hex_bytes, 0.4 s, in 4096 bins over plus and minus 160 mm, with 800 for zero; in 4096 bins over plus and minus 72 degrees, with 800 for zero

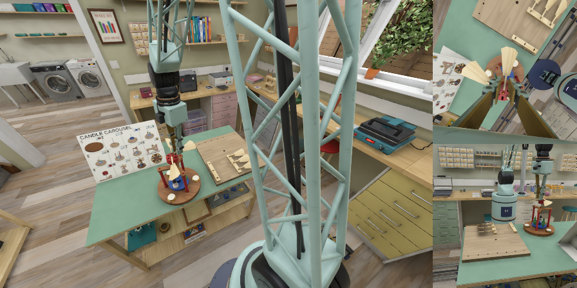R -192 479 525, -3 100 -3, 74 0 -68, 21. Base. Camera 758, 0 65 76, 100 0 0

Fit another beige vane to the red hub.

8D288A5F17FF7F981DE16800800800
